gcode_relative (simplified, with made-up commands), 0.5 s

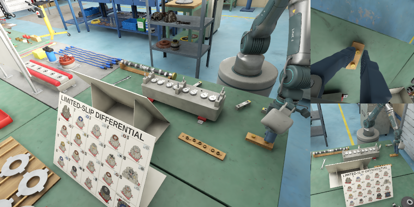R 552 202 50, 28 0 -96, 96 1 28, 19. Base. Camera 1151 114 633, -61 -46 -64, -56 83 -7

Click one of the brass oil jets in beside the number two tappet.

G91 G1 X0.7 Y-1.4 Z-14.7
